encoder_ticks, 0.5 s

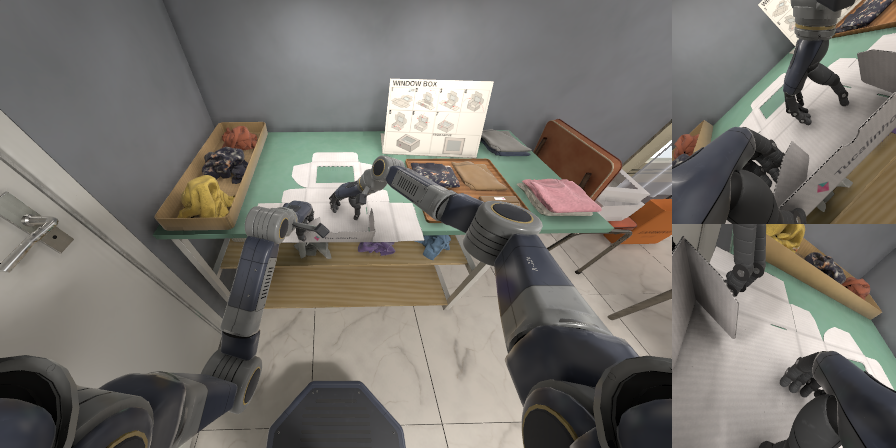R joints 11 76 -88 36 106 -51 -46, 663 -31 16, 0 0 -100, 49 87 0, 64, tips 15 6 124, 21 86 125, 5 86 125, -13 88 121, -27 90 109. L joints -7 23 -7 101 1 -75 3, 554 89 61, 19 -4 -98, -96 21 -19, 37, tips 15 -15 125, 21 -68 126, 4 -66 125, -13 -66 122, -27 -72 109. Torso joints 507. Base. Head 0 49. Camera 110 0 586, 66 0 -75, 0 -100 0
2173,2912,1043,2460,3260,1470,1523,64,15,6,124,21,86,125,5,86,125,-13,88,121,-27,90,109,1964,2304,1971,3193,2056,1195,2078,37,15,-15,125,21,-68,126,4,-66,125,-13,-66,122,-27,-72,109,507,0,0,2048,2049,2601

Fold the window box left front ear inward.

2170,2904,1042,2453,3259,1474,1516,64,15,7,125,21,86,125,4,87,125,-13,88,121,-27,90,109,1952,2362,1964,3153,2075,1109,2069,27,15,-23,124,21,-65,125,4,-68,124,-13,-64,122,-27,-66,109,507,0,0,2048,2048,2602
